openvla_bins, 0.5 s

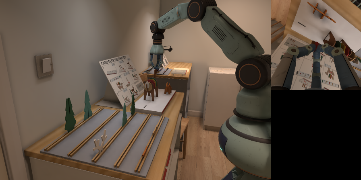R 140 -147 1266, 0 96 29, -34 28 -90, 0, tips 0 -8 145, 5 5 144, -5 5 144. Base. Camera 422, 0 -96 -29

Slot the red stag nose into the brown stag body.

128 128 128 128 128 128 19 128 101 143 156 145 151 100 146 151 128 128 128
